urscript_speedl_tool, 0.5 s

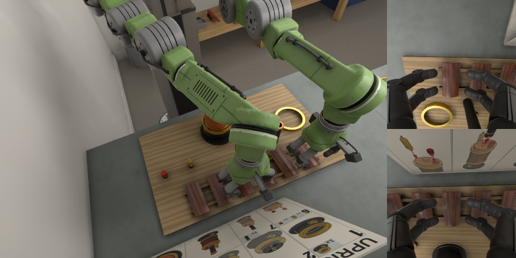R 64 573 216, 0 100 0, -94 0 -35, 48, tips 18 -32 132, 18 32 131, -18 32 131, -18 -32 131. L 254 573 287, 0 100 0, -94 0 -35, 48, tips 18 32 131, 18 -32 131, -18 -32 131, -18 32 131. Base. Camera 620, -11 81 57, 99 13 0

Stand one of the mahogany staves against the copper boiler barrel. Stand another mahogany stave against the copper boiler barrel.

speedl(in_tool([-0.003, 0.003, 0.051, 0.00, 0.00, 0.00]), a=5) # right
rq_move(157) # right
set_thumb([0.000, 0.000, 0.000]) # right
set_index([0.000, 0.000, 0.000]) # right
set_middle([0.000, 0.000, 0.000]) # right
set_ring([0.000, 0.000, 0.000]) # right
speedl(in_tool([-0.003, -0.001, 0.050, 0.00, 0.00, 0.00]), a=5) # left
rq_move(157) # left
set_thumb([0.000, 0.000, 0.000]) # left
set_index([0.000, 0.000, 0.000]) # left
set_middle([0.000, 0.000, 0.000]) # left
set_ring([0.000, 0.000, 0.000]) # left
set_base([0.000, 0.000, 0.000])
